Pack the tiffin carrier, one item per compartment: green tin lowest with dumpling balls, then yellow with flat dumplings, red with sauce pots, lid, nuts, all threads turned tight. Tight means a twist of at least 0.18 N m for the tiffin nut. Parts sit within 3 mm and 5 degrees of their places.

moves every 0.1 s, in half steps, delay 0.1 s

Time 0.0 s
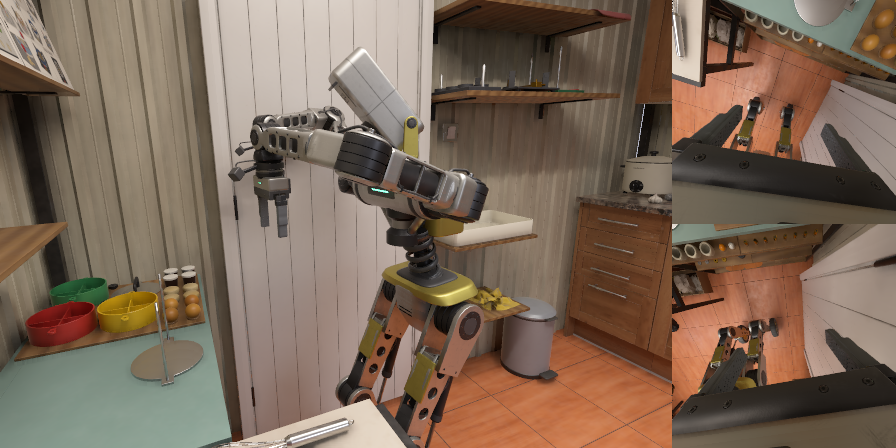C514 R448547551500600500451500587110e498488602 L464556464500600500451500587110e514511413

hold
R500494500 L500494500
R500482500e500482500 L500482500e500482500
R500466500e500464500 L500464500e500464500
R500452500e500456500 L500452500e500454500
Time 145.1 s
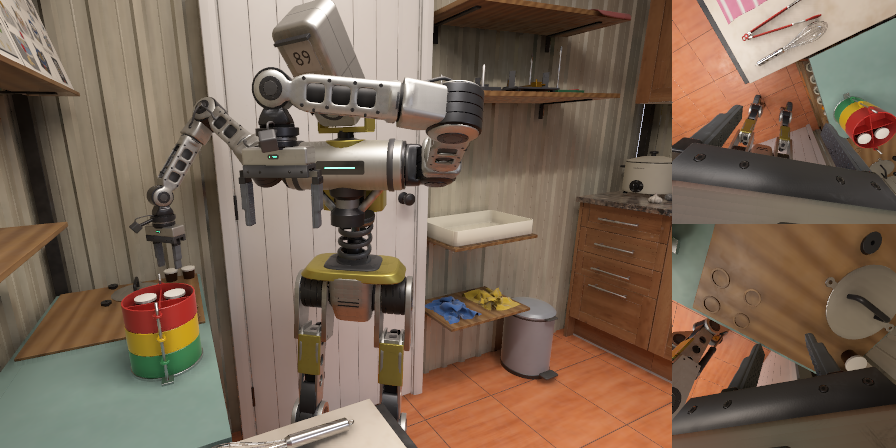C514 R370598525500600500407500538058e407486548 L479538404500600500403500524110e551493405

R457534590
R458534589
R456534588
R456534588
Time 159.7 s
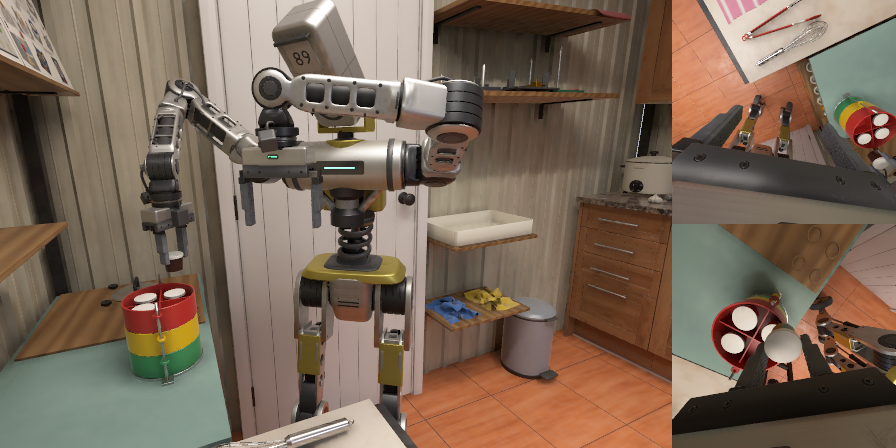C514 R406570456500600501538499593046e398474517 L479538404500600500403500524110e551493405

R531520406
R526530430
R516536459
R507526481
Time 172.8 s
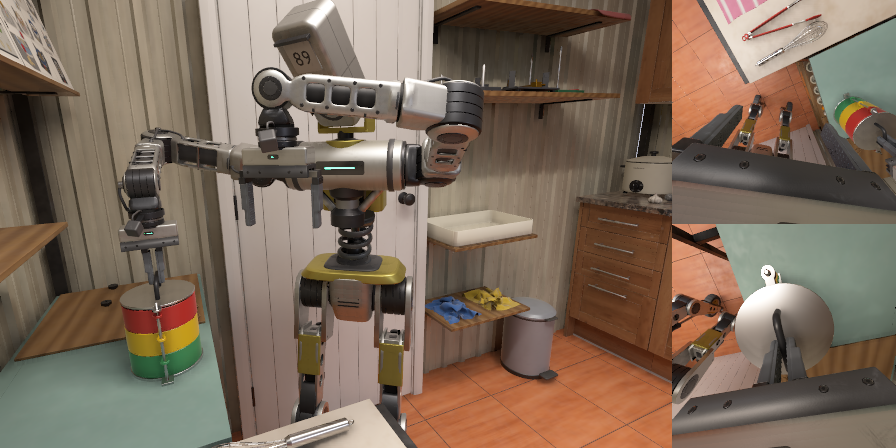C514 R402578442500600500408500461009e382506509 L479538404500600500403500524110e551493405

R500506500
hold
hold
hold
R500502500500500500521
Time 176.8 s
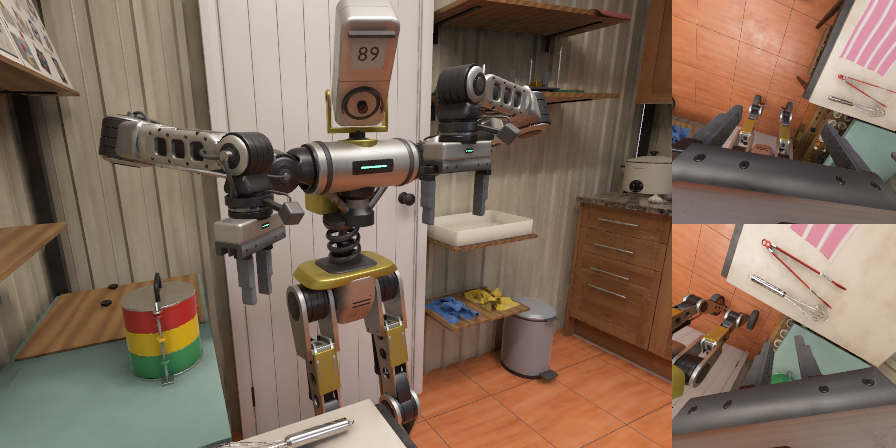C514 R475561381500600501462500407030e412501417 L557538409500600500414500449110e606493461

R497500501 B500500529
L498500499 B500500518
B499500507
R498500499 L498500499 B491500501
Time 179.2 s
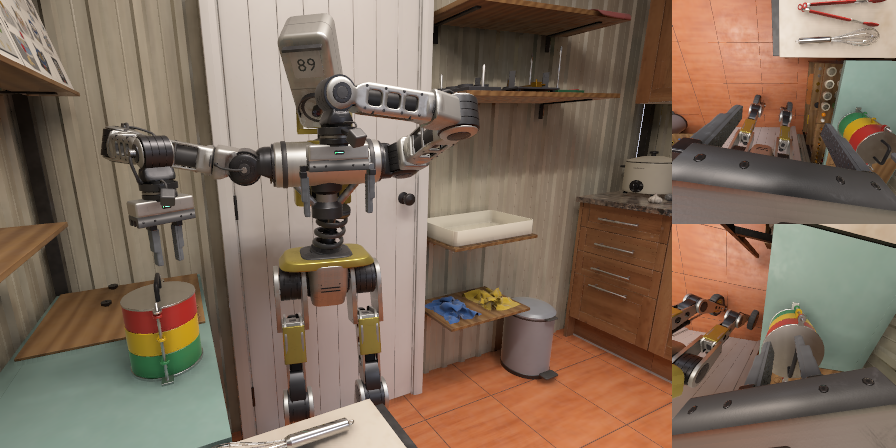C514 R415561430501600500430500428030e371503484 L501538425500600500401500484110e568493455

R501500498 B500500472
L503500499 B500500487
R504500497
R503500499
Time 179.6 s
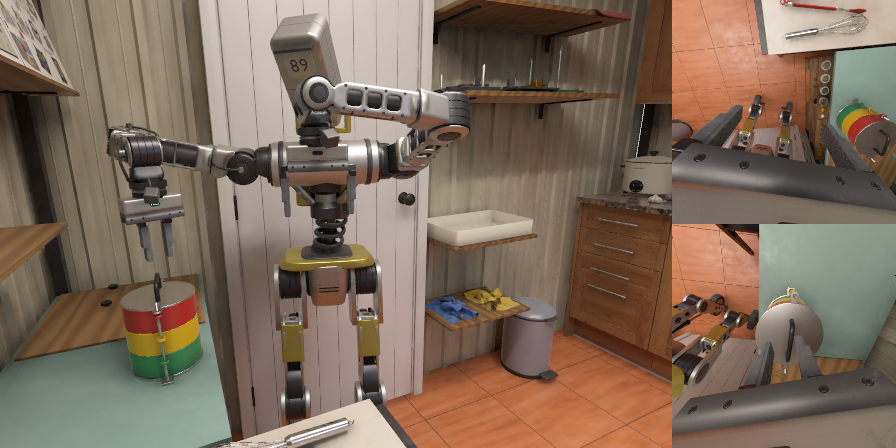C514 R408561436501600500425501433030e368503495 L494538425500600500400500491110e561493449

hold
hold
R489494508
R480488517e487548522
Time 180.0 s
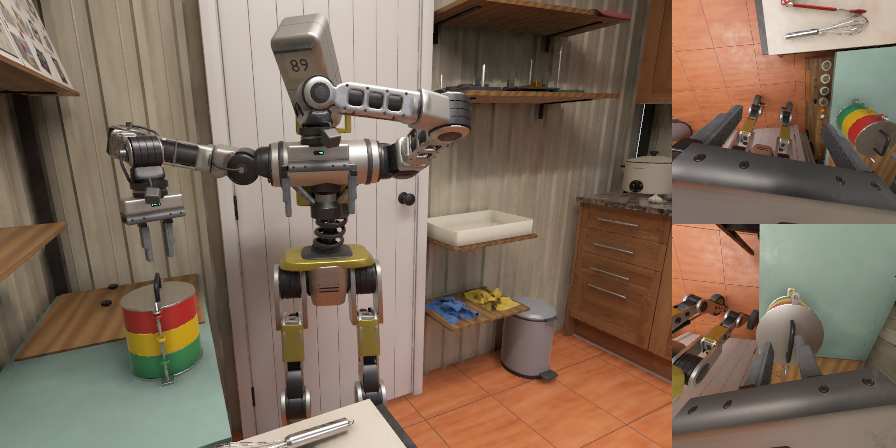C514 R408561436500600500425500433030e367504496 L495538424500600500400500491110e561493449

R479488521500500500516e489540526
R479500521
R477510524e501472538
R474512525500498500500
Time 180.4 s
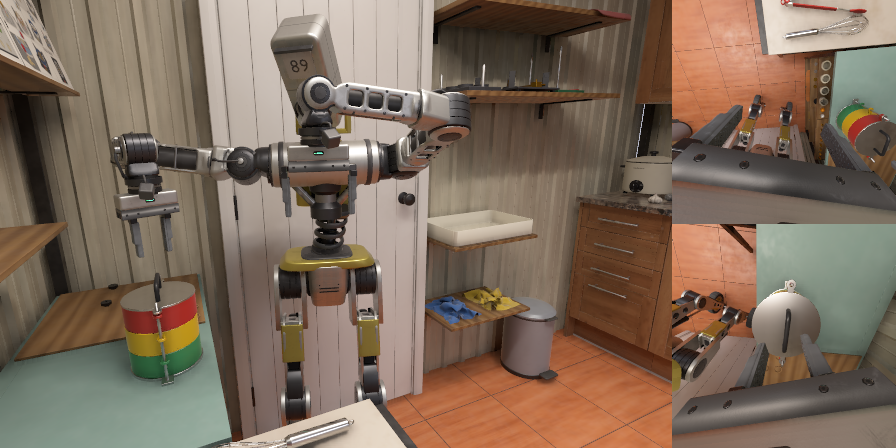C514 R404560440500600500425500433046e366509500 L494538424500600500400500491110e561494449

R474514525
R475516523
R465524534
R446536549
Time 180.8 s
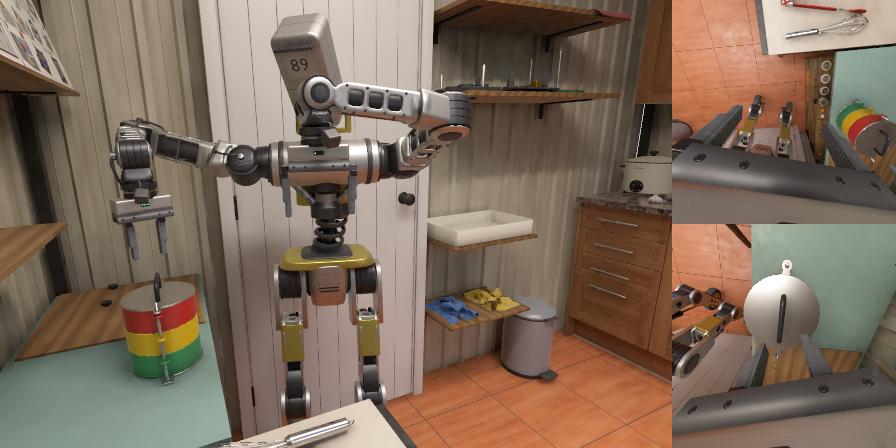C514 R398563445501600500426500433046e368499509 L494538424500600500400500491110e561493449

R435544559
R433548563500498500500
R433550563
R433550563
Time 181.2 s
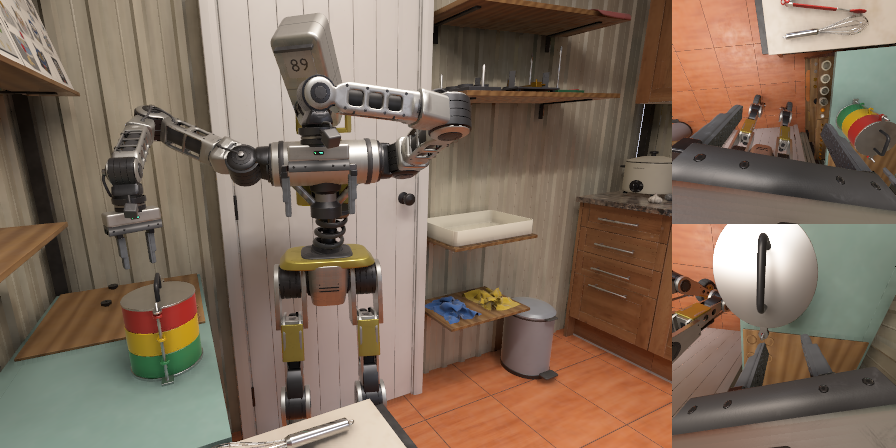C514 R382575460501600500427501432046e374488524 L494538424500600500400500491110e561493449

R433550563501498503500
R433548563
R434548561
R434550561500498500500
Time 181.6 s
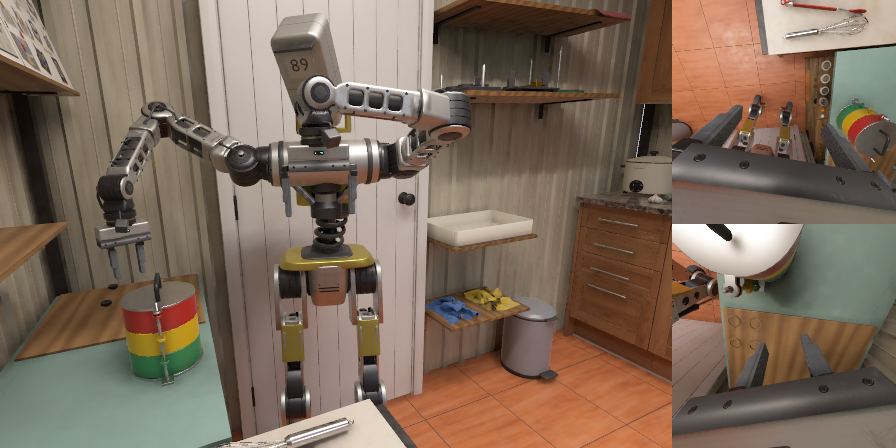C514 R369584471500600500427500431046e376486529 L494538424500600500400500491110e562493449

R431550562
R433548563
R434548561
R434550561
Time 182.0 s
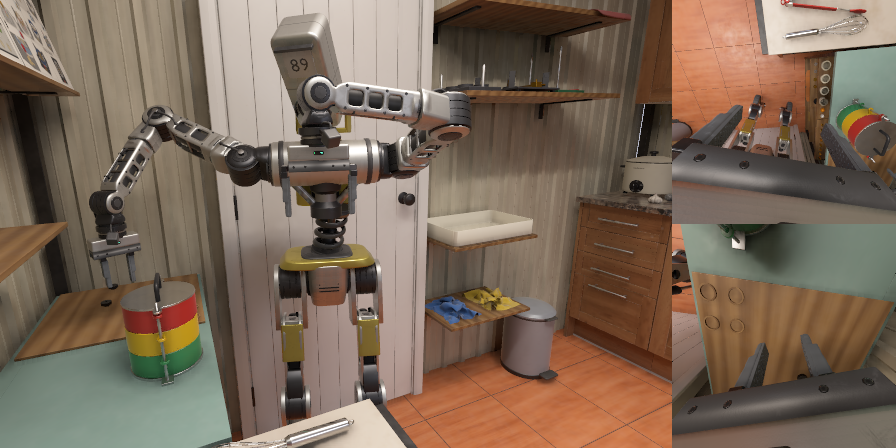C514 R355595485501600500428500431046e375489532 L494538424500600500400500491110e562493449

R433550563500498500500
R433550563
R434548561501498503500
R434548561501498503500
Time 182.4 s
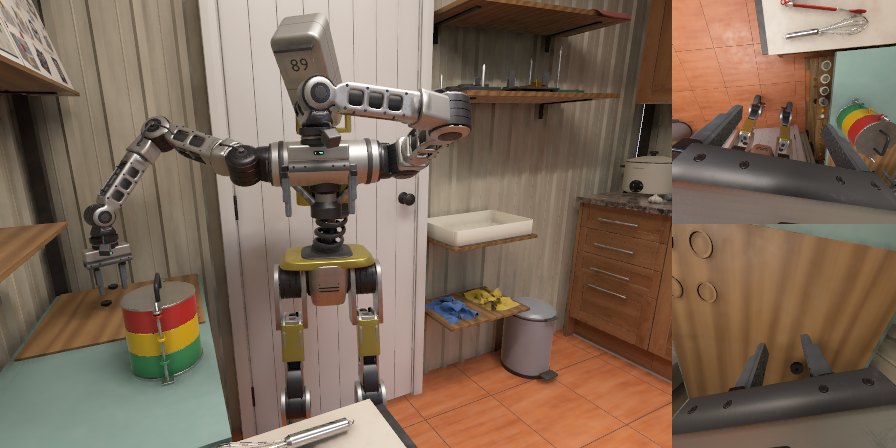C514 R340606498501600500429500430046e373497533 L494538424500600500400500491110e562493449

R435546559
R439544555500498500500
R454534544
R468524529
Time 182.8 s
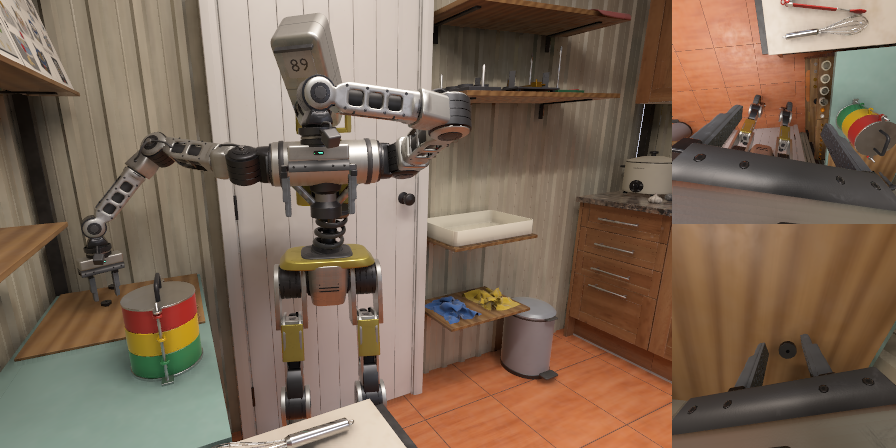C514 R326616510501600500430500429046e370508534 L494538424500600500400500491110e562493449

R482512518
hold
hold
R500500500
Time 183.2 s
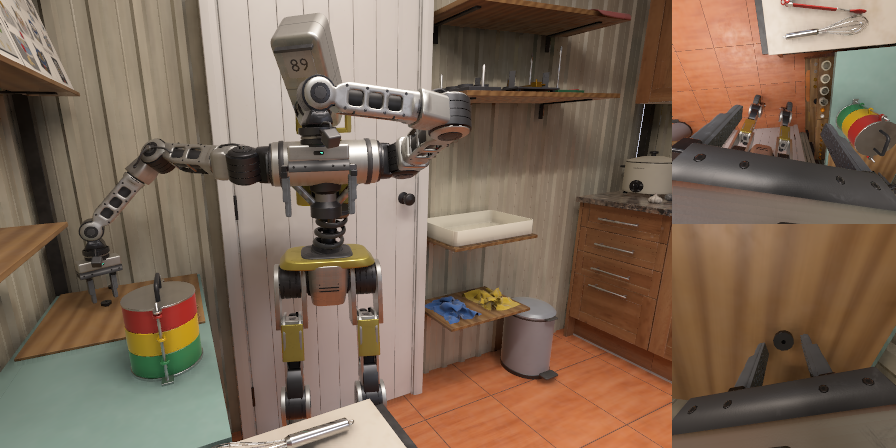C514 R323618513500600500430500429046e370513534 L494538424500600500400500491110e562493449

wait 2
R501502498
R501510498
R500518500
R500520500
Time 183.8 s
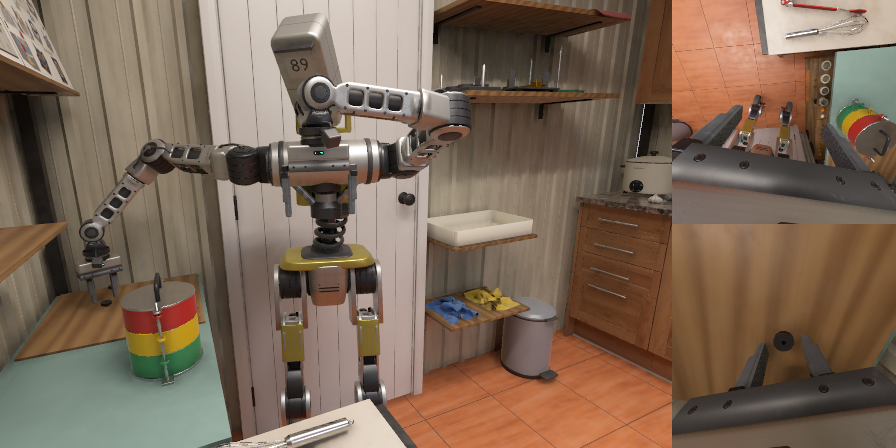C514 R323619513500600500430500429046e370513534 L494538424500600500400500491110e561493449

R502518501
R500510500
hold
R500500500
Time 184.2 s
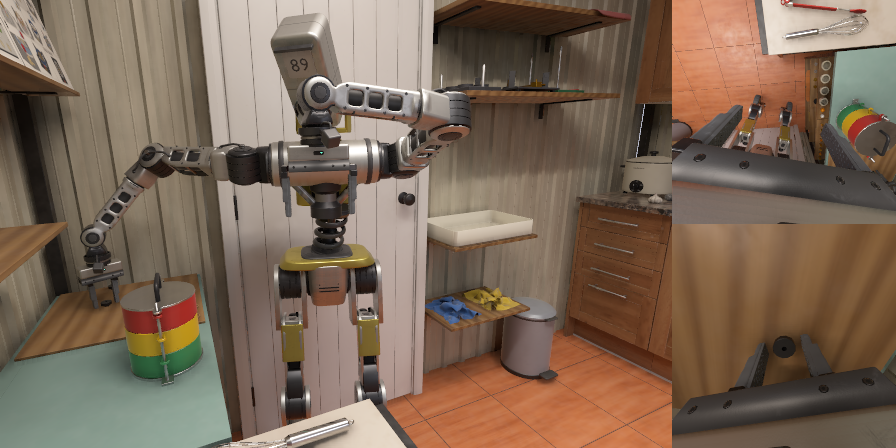C514 R323623513500600500430500429046e369516533 L494538424500600500400500491110e561493449

R500500500499498502478
R500500500
R500500500500500500500
hold
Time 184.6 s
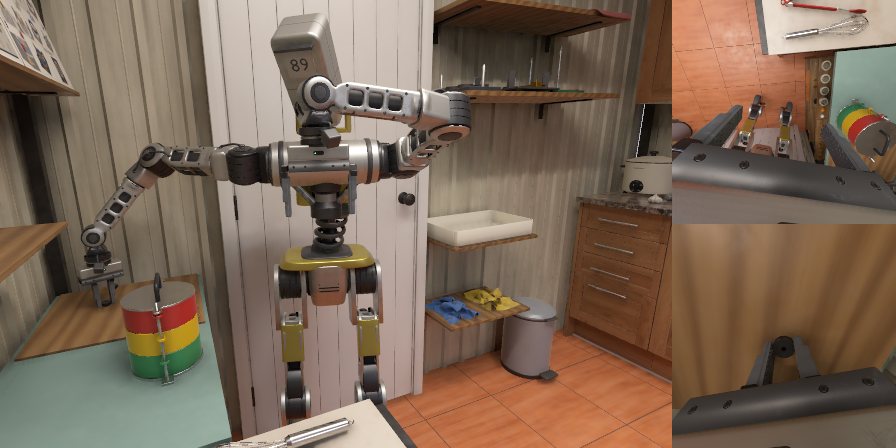C514 R323623513499600500430499428027e369516533 L494538424500600500400500491110e561493449

hold
hold
R512480499500498500500
R528462498500492500500
R550454498500468500500
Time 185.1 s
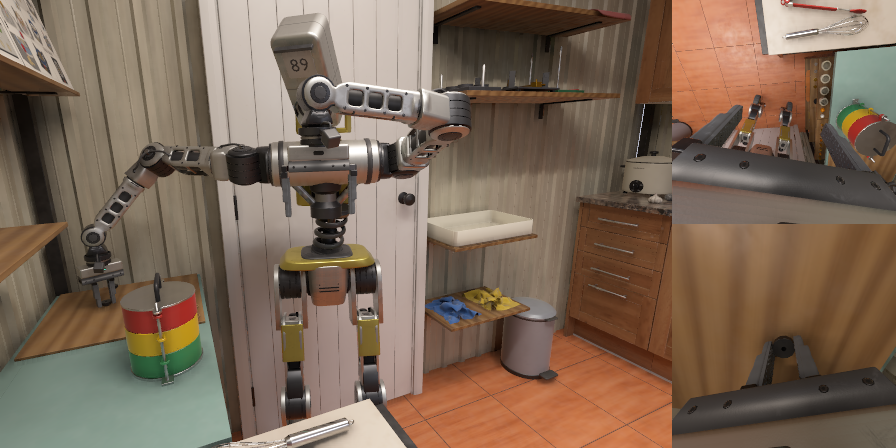C514 R324622513500600500430500428027e369514534 L494538424500600500400500491110e561493449

R568458494500442500500
R584456484500432500500
R591454474500432500500
R587456465501432498500
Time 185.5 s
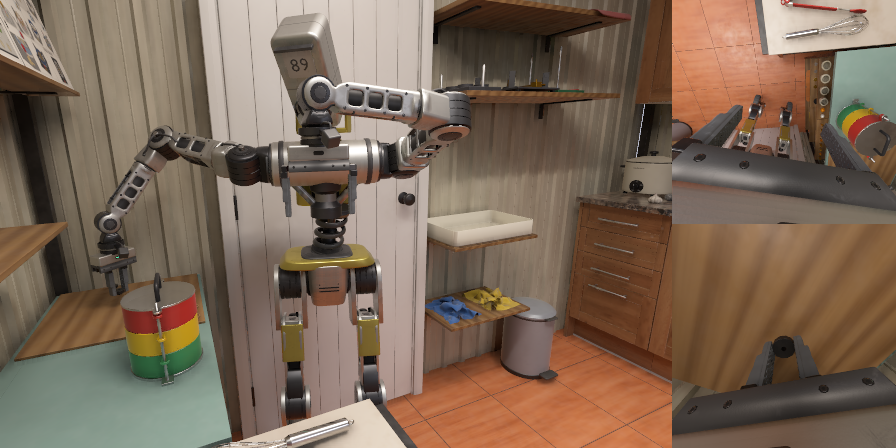C514 R338612511499600500460500408027e375502541 L494538425500600500400500491110e561493449

R578458456501430498500
R571458451499430497500
R568458444499430497500
R567456437500428500500
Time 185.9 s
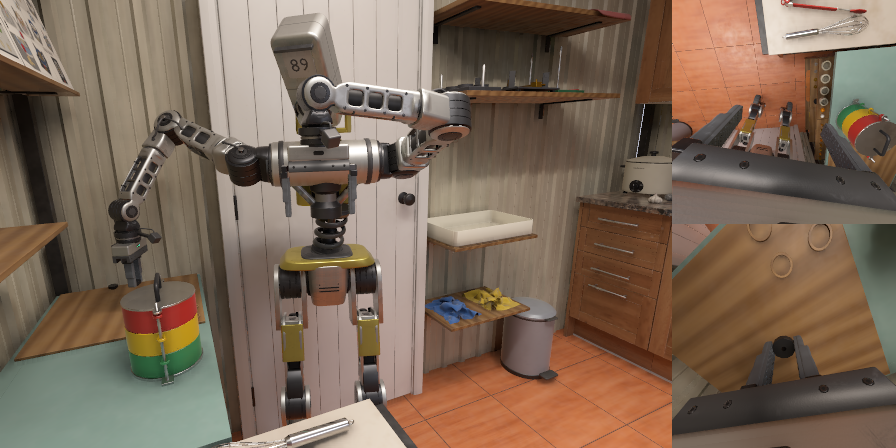C514 R357601501500600500518500402027e380490542 L494538424500600500400500491110e561493449

R570454432500426500500
R570452430501428498500
R569452429501428498500
R569454429501428498500
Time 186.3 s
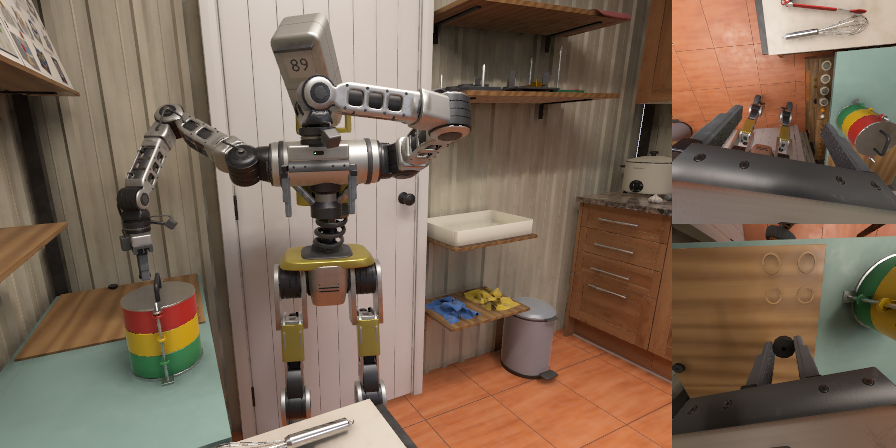C514 R372590487499600500567501426027e380487539 L494538424500600500400500491110e561493449

R570454427498428499500
R566454430498430499500
R561458436500436500500e472528466
R547468450501450498500
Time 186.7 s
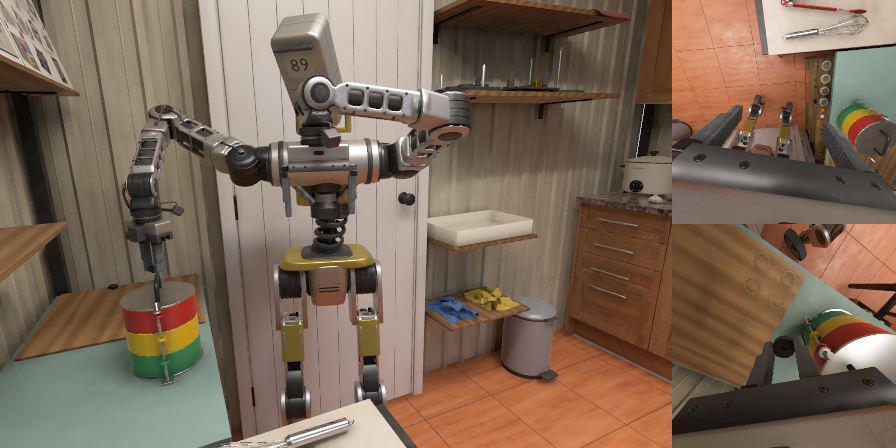C514 R385581473499600500594501466027e377489534 L494538424500600500400500491110e561493449

R532478467501466498500
R515490483500484500500
hold
R500500500498500499500
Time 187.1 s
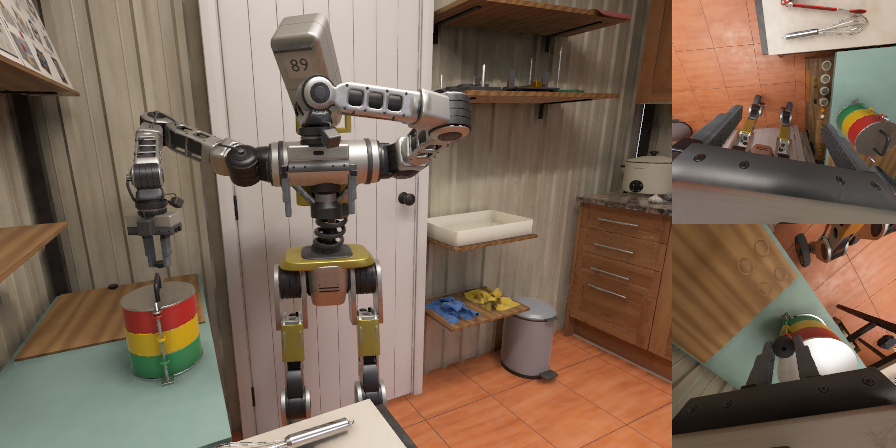C514 R393576466499600500600501492027e373493528 L494538424500600500400500491110e561493449

hold
hold
hold
hold
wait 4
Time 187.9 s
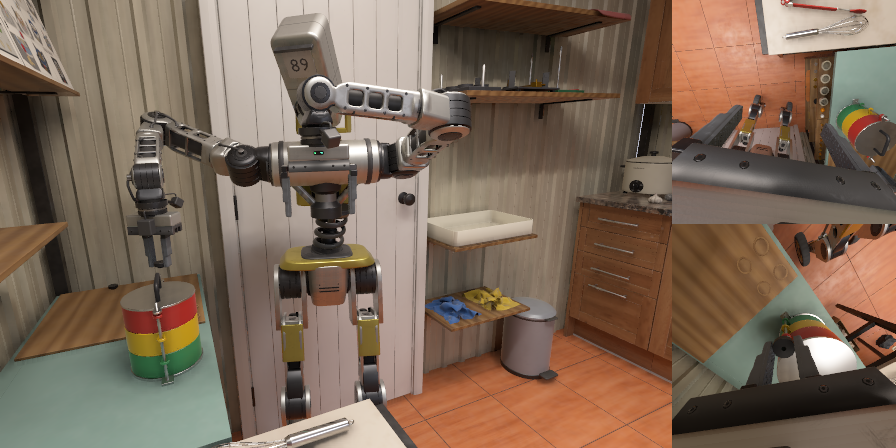C514 R393576466500600500600500492027e373493529 L494538424500600500400500491110e561493449

R501502498
R501504494
R500504491
R498504490
R498506490
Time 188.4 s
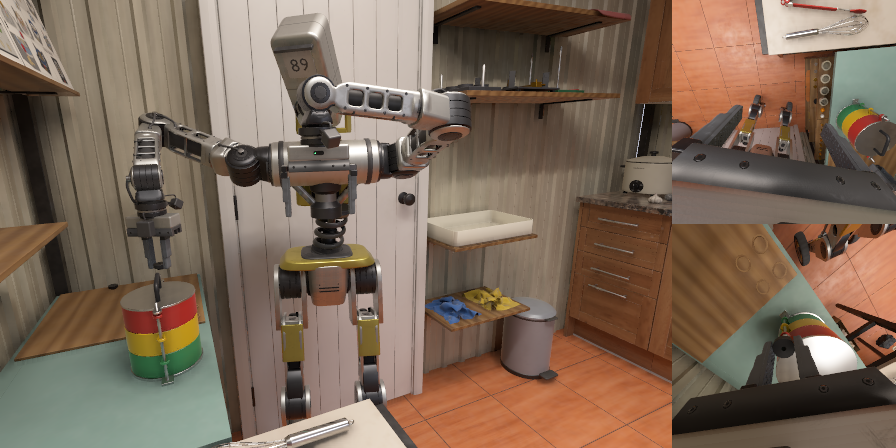C514 R393577464500600500600500492027e372494527 L494538424500600500400500491110e561493449

R498506490
R499504493
R500504496
R501506498
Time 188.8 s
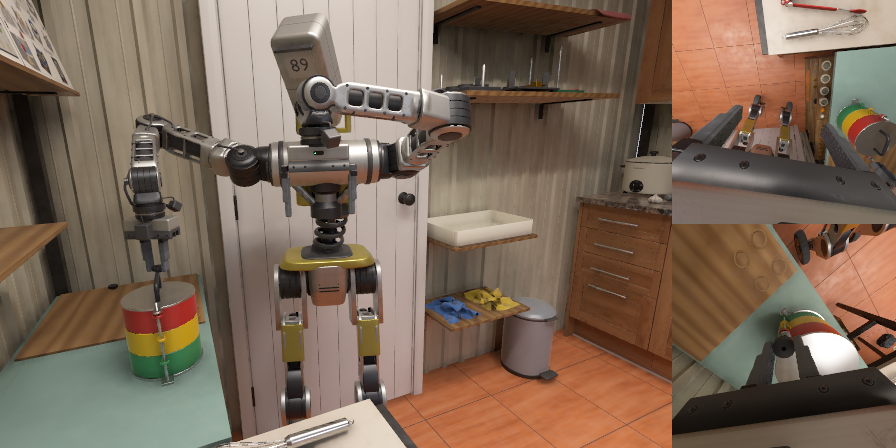C514 R393578462500600500600500492027e371495525 L494538424500600500400500491110e561493449

R500508500
R500510500
R500510500
R500510500
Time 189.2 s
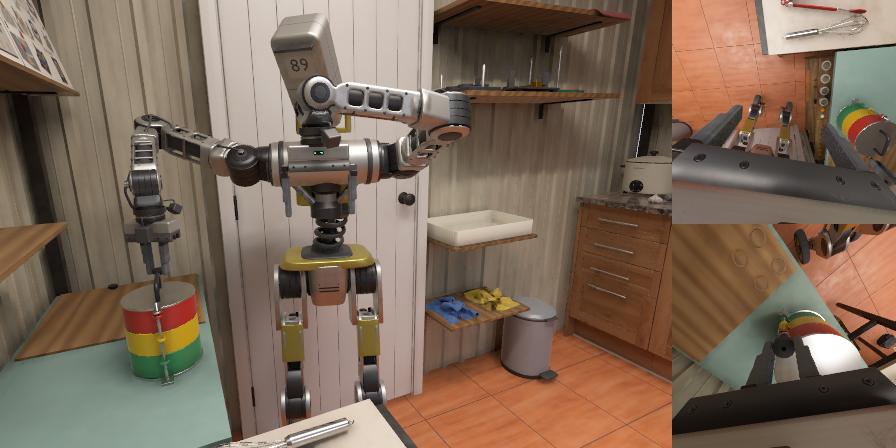C514 R393580462500600500600500492027e371495525 L494538424500600500400500491110e561493449

R500510500
R500510500
R500510500
R500508500
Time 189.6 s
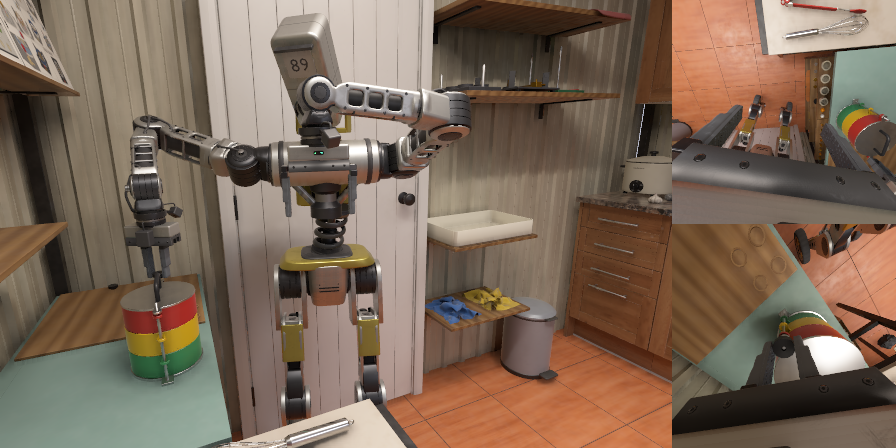C514 R393582462500600500600500492027e370496523 L494538424500600500400500491110e561493449

hold
R500500500
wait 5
R500500500501544498500
R500500500501588498500
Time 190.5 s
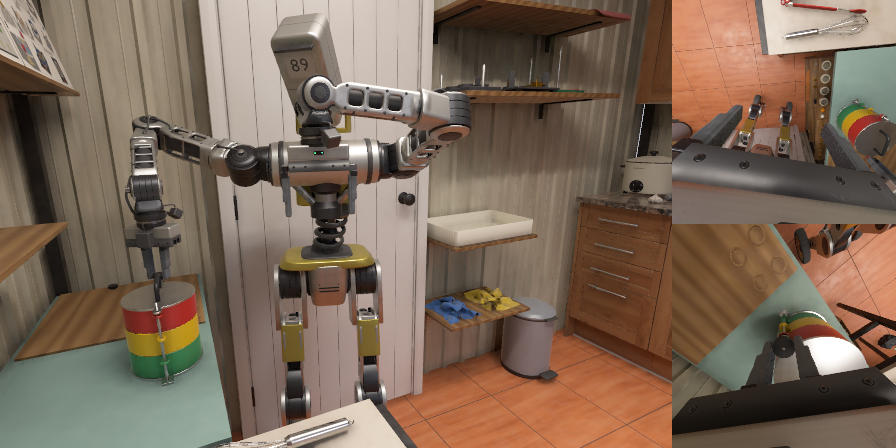C514 R393582462500600500599500489027e370496523 L494538424500600500400500491110e561493449

R500500500500604500500
R500500500500604500500
R500500500500604500500
R500500500500606500500e500504500
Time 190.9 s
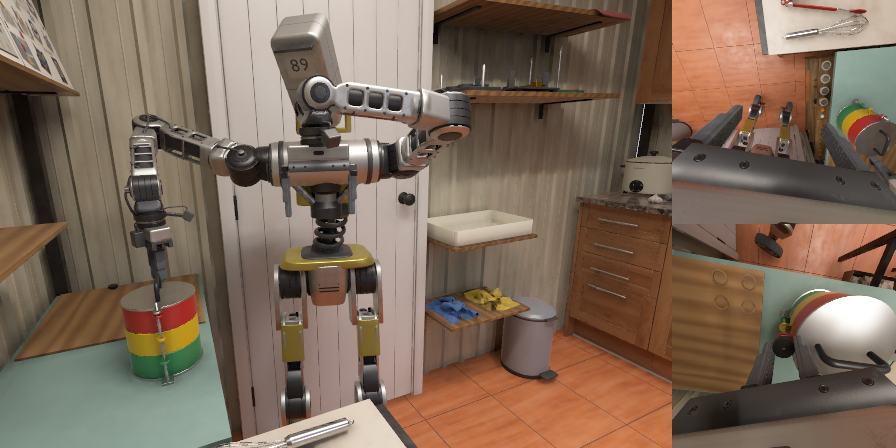C514 R393583462500600500563500423027e370495523 L494538424500600500400500491110e561493449

R500500500500606500500
R500500500500606500500
R500500500500604500500
R500500500500604500500
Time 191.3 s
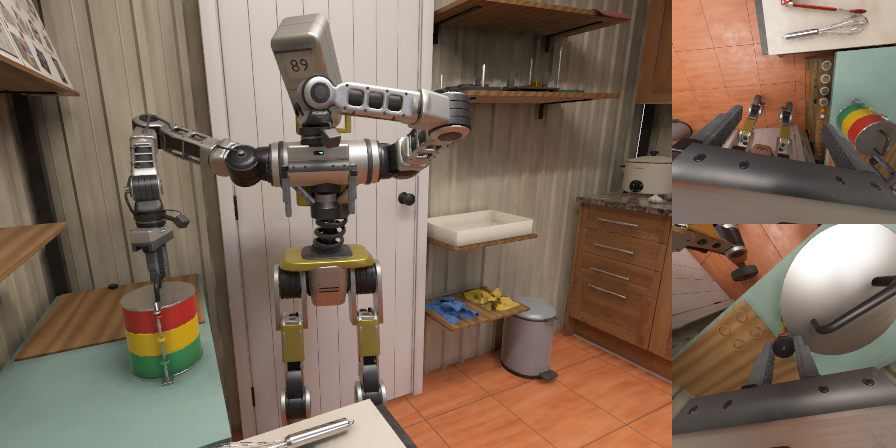C514 R393583462500600500490500401027e370495523 L494538424500600500400500491110e561493449

R500500500500606500500
R500500500500606500500e499504497
R500500500500606500500
R500500500500606500500
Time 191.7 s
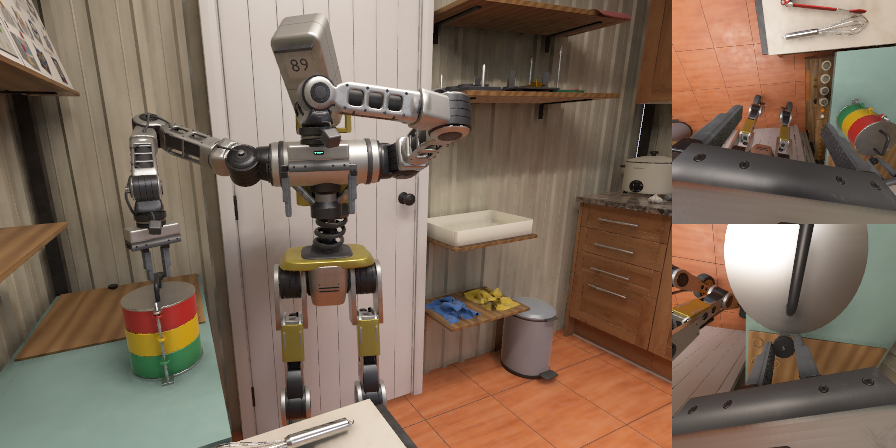C514 R393583462500600500422500437027e371494522 L494538424500600500400500491110e561493449

R500500500500604500500
R500500500500604500500
R500498500500606500500
R500498500500606500500e500502500
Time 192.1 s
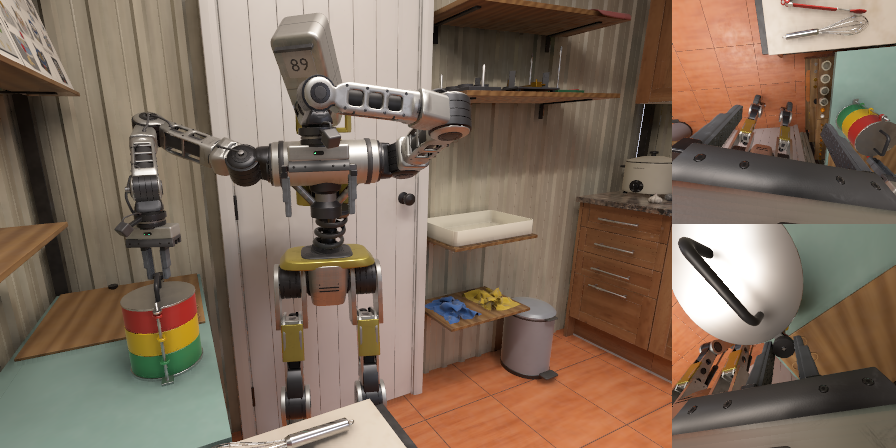C514 R393583462500600500401500511027e371494522 L494538424500600500400500491110e561493449

R500498500500606500500
R500498500500606500500
R500498500500606500500
R500498500500606500500
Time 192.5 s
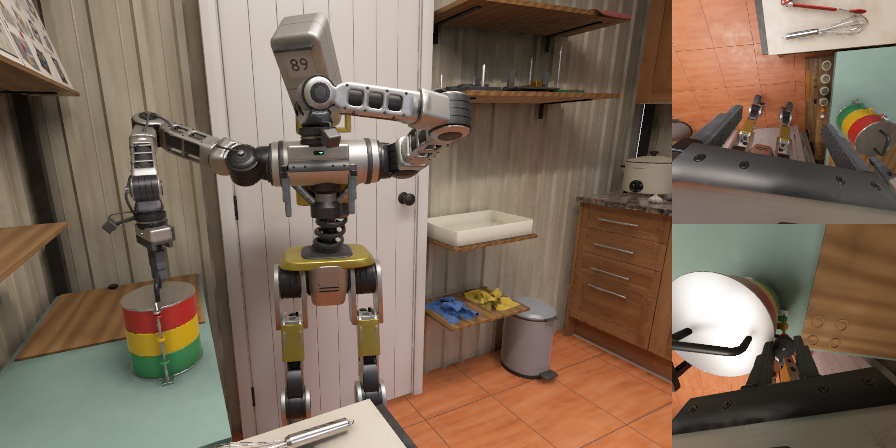C514 R393583462500600500438500578027e371494522 L494538424500600500400500491110e561493449

R500498500500604500500
R500498500500604500500e500502500
R500498500500606500500
R500498500500606500500
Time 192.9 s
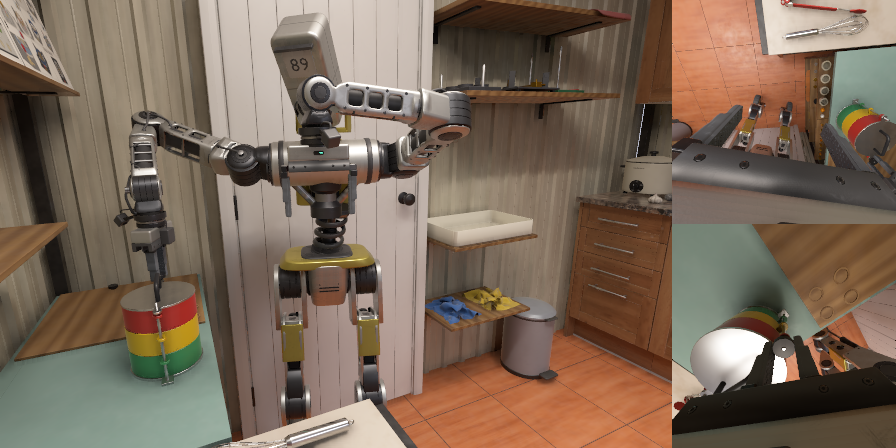C514 R393583462500600500511500599027e371493522 L494538424500600500400500491110e561493449

R500498500500606500500
R500498500500598500500
R500498500500562500500
R500498500500524500510
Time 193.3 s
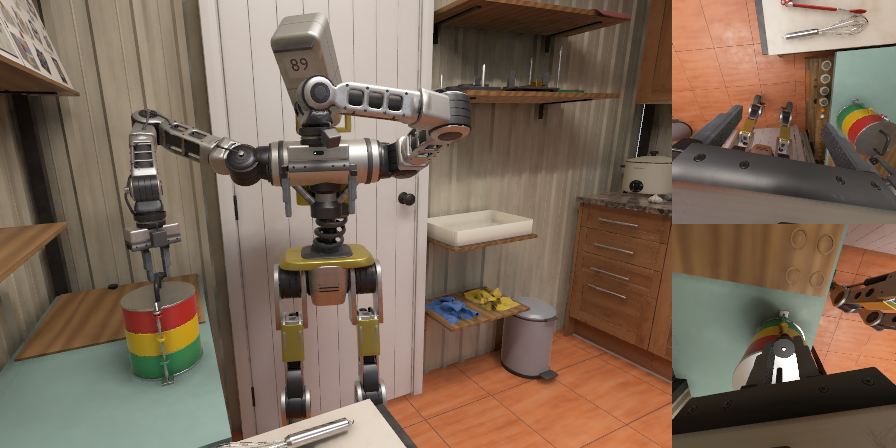C514 R393583462500600500577500564027e371492521 L494538424500600500400500491110e562493449

R500498500500504500509
hold
hold
R500500500500496500500
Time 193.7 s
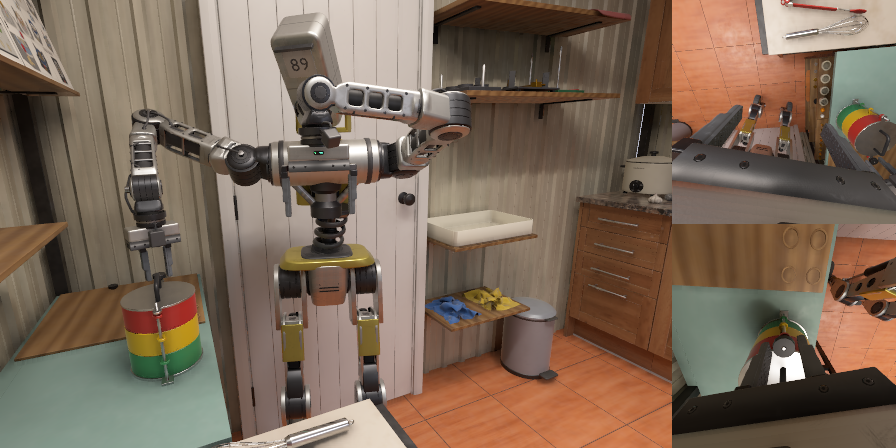C514 R393582462500600500578500563036e371492521 L494538424500600500400500491110e562493449

R500500500500484500500
R500500500500464500500
R500500500500432500500
R500502500500406500500e498510504
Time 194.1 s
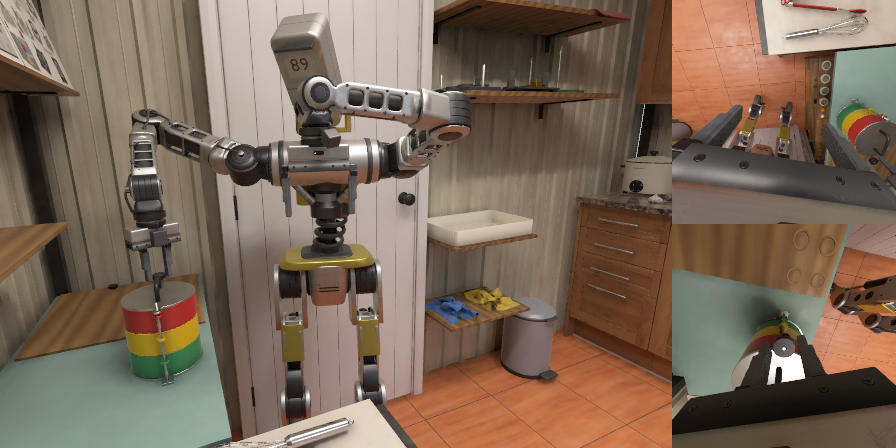C514 R393582462500600500564500577036e371492521 L494538424500600500400500491110e562493449

R500502500500394500500
R500500500500390500500
R499498502500390500500
R500500500500390500500
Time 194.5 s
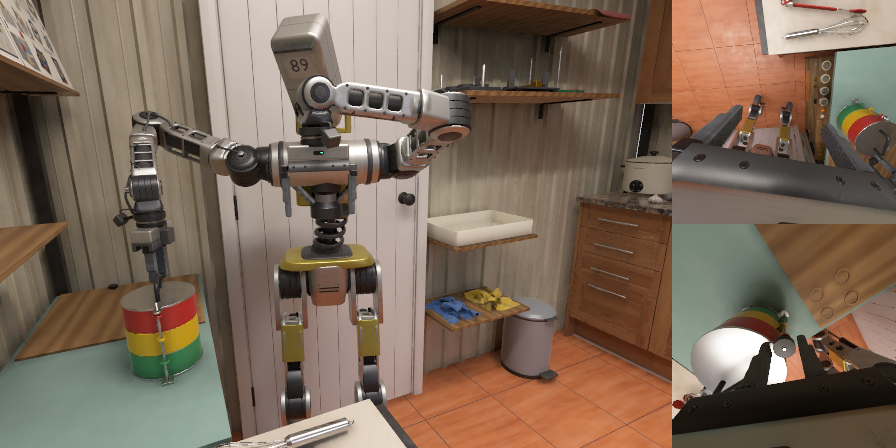C514 R393583462500600500490500599036e371493522 L494538424500600500400500491110e561493449

R500500500500390500500
R500500500502390501500
R500500500500390500500e496508503
R500500500500390500500
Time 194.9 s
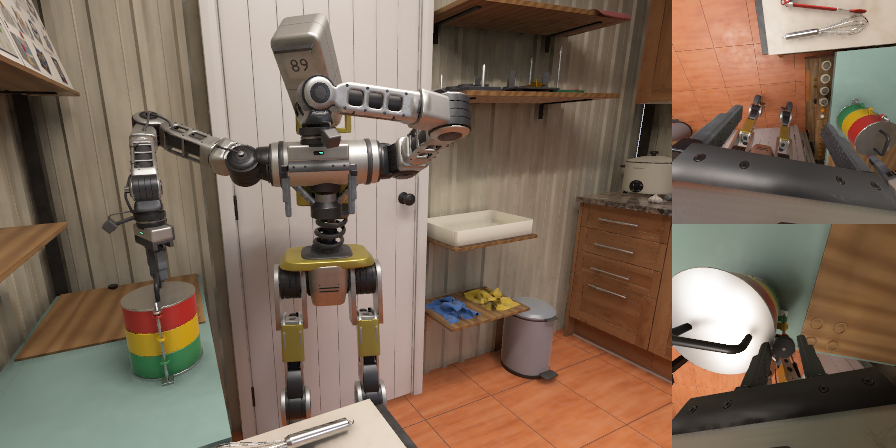C514 R393582462500600500420500560036e371493522 L494538424500600500400500491110e561493449

R500500500500390500500
R500500500500390500500
R500500500500392500500
R500500500500392500500
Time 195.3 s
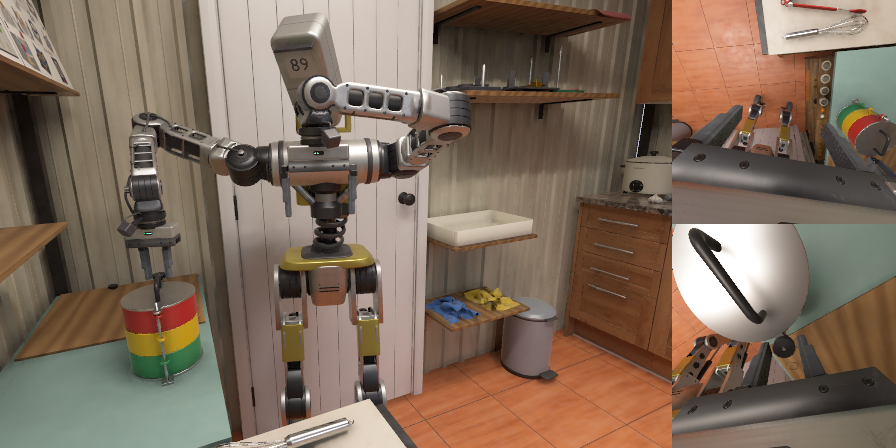C514 R393582462500600500404500473036e371494522 L494538424500600500400500491110e562493449

R500500500500390500500e499508502
R500500500500390500500
R500500500500390500500
R500500500500390500500
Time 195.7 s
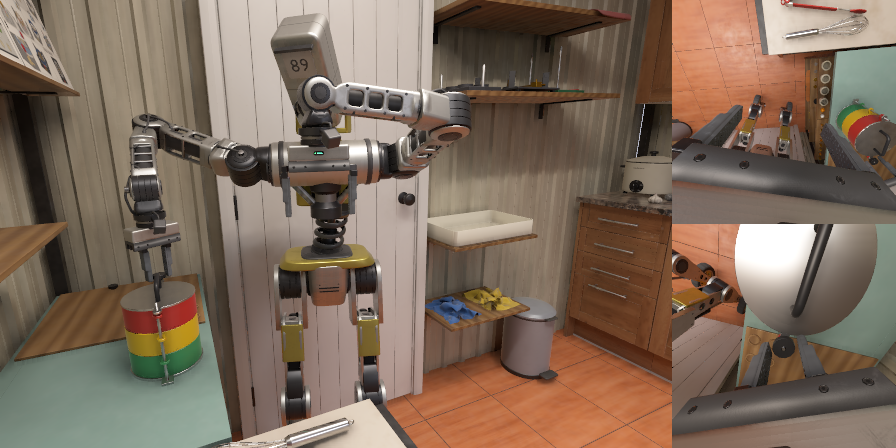C514 R393582462500600500446500416036e370495523 L494538424500600500400500491110e562493449

R500500500500390500500
R500500500500390500500
R500500500500390500500
R500500500500390500500e498508504
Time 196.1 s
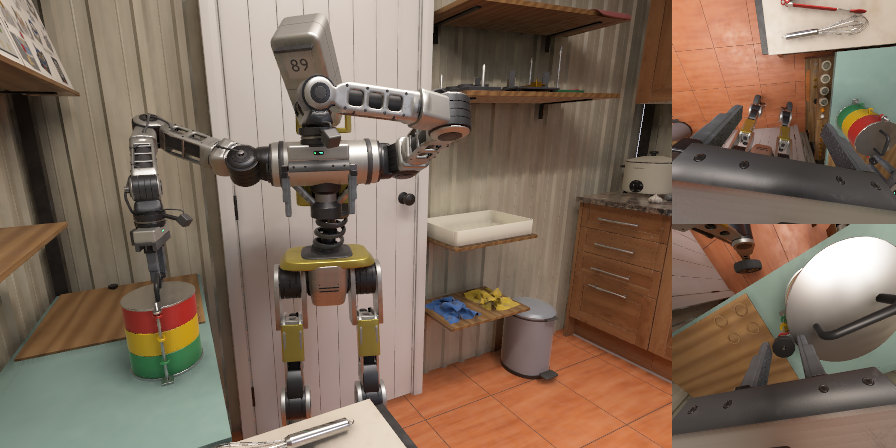C514 R393582462500600500525500403036e370495522 L494538424500600500400500491110e561493449

R500500500500390500500
R500500500500390500500
R500500500500390500500
R500500500500398500500
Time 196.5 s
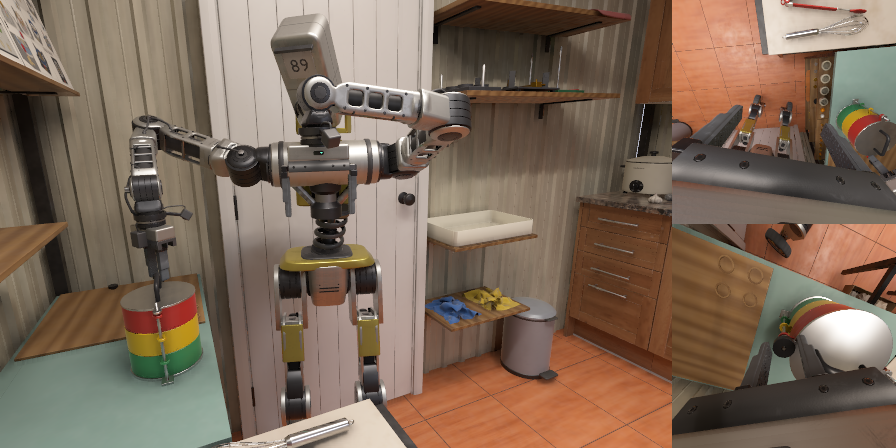C514 R393582462500600500588500453036e370496523 L494538424500600500400500491110e561493449

R500500500500436500500
hold
hold
R500500500500500500488
